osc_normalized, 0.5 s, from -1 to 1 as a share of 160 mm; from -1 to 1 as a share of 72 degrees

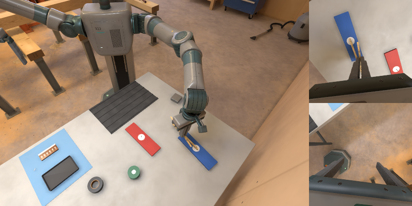R 420 -458 1088, 0 0 -100, 0 -100 0, 128. L 787 372 908, -5 -3 -100, 40 -92 0, 6. Base. Camera 1165 210 1608, -63 5 -77, 8 100 0

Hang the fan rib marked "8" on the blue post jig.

[0.000, 0.000, 0.000, 0.000, 0.000, 0.000, -1.00, 0.041, 0.060, -0.079, 0.001, -0.003, 0.065, 0.92, 0.000, 0.000, 0.000]
